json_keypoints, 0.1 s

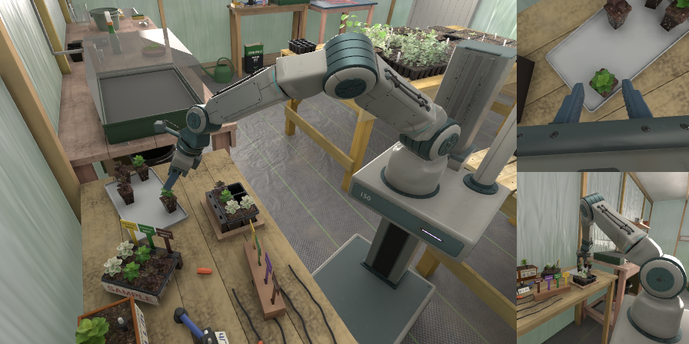R 602 -447 127, 39 -34 -85, -66 -75 0, 48. Camera 861 200 682, -53 -57 -63, -74 67 1
{"arm": {"points": [554.5, -406.2, 229.5, 624.0, -421.4, 127.1, 579.4, -472.7, 126.9]}}

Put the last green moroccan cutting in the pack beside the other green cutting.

{"arm": {"points": [557.8, -407.0, 218.4, 627.1, -422.8, 115.9, 582.0, -473.7, 115.8]}}
